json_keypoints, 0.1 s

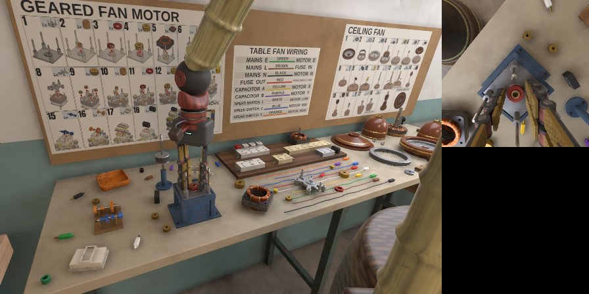R 393 433 100, -1 0 -100, 34 94 0, 33. Camera -174 368 459, 91 -1 -41, 1 -100 4
{"arm": {"points": [393.9, 433.0, 219.6, 384.1, 408.3, 99.6, 402.4, 458.2, 99.6]}}

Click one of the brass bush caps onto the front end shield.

{"arm": {"points": [394.4, 432.8, 226.6, 384.7, 408.2, 106.5, 402.9, 458.1, 106.6]}}
